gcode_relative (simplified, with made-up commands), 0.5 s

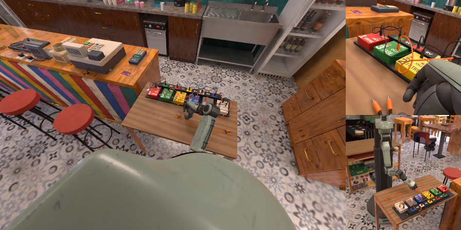R 517 264 61, -28 31 -91, 73 68 1, 11, tips 22 35 128, 24 78 131, 8 53 90, -13 49 80. Base. Head 38 57. Camera 86 43 772, 44 34 -83, 61 -79 0

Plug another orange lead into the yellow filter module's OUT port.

G91 G1 X-4.2 Y6.7 Z-7.1 A-1.0 B-0.2 C-0.5 S11.4
